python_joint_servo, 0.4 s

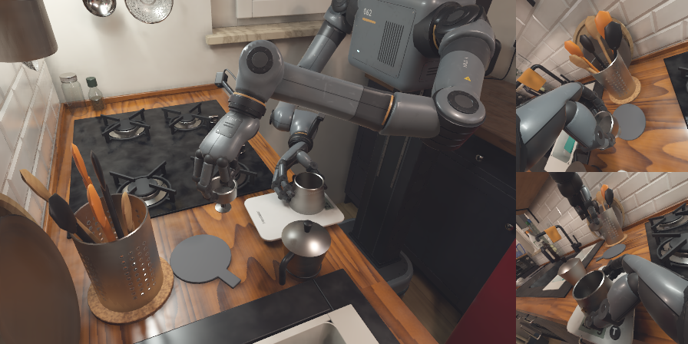R joints 26 11 -48 89 -159 25 -98, 479 250 44, -3 91 -40, 100 3 1, 75, tips 17 -1 123, 27 89 125, 6 92 125, -13 40 67. L joints 51 52 -41 90 35 -87 70, 700 302 159, 1 0 -100, -84 -55 -1, 42, tips 17 -14 124, 26 -72 125, 6 -74 125, -13 -42 57. Torso joints 715. Camera 827 774 536, -32 -75 -58, -92 38 2
right.servo_j([0.461, 0.195, -0.846, 1.553, -2.780, 0.441, -1.719])
right.gripper.move(0.075)
right.move_thumb(0.017, -0.001, 0.123)
right.move_index(0.027, 0.089, 0.125)
right.move_middle(0.006, 0.092, 0.125)
right.move_ring(-0.013, 0.040, 0.067)
left.servo_j([0.884, 0.904, -0.711, 1.566, 0.613, -1.517, 1.218])
left.gripper.move(0.042)
left.move_thumb(0.017, -0.014, 0.124)
left.move_index(0.026, -0.072, 0.125)
left.move_middle(0.006, -0.074, 0.125)
left.move_ring(-0.013, -0.042, 0.057)
torso.move(0.715)

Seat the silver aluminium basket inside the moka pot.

right.servo_j([0.535, 0.194, -0.854, 1.471, -2.722, 0.406, -1.720])
right.gripper.move(0.058)
right.move_thumb(0.017, 0.013, 0.125)
right.move_index(0.027, 0.085, 0.126)
right.move_middle(0.006, 0.087, 0.124)
right.move_ring(-0.013, 0.040, 0.063)
left.servo_j([0.672, 0.996, -0.617, 2.030, 0.581, -1.827, 1.520])
left.gripper.move(0.027)
left.move_thumb(0.018, -0.025, 0.123)
left.move_index(0.026, -0.068, 0.124)
left.move_middle(0.006, -0.067, 0.123)
